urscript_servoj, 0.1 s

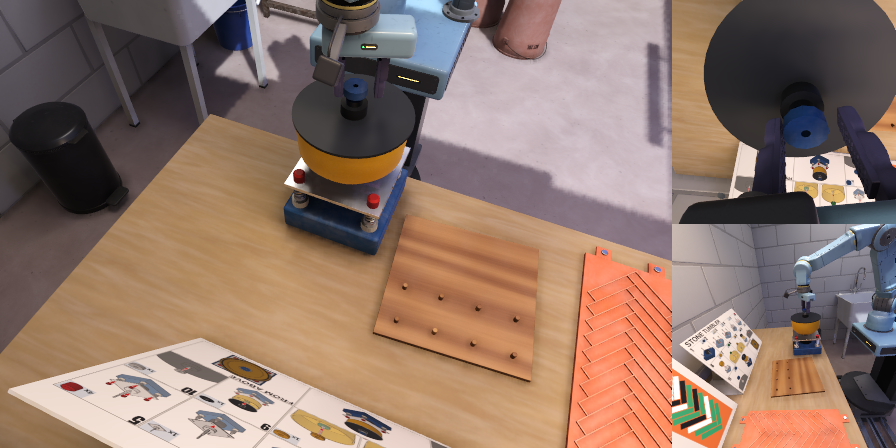R joints -41 33 -42 89 1 79 129, 575 120 249, 0 0 -100, -37 93 0, 39. Torso joints 541. Base. Camera 1016 275 605, -55 -19 -82, -37 93 3
servoj([-0.7082, 0.5797, -0.7393, 1.5547, 0.0183, 1.3809, 2.2590])
rq_move(118)
set_torso([0.541])
set_base([0.000, 0.000, 0.0000])

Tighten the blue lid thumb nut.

servoj([-0.6835, 0.5753, -0.7092, 1.5484, 0.0030, 1.3770, 2.1738])
set_base([0.000, 0.000, 0.0001])
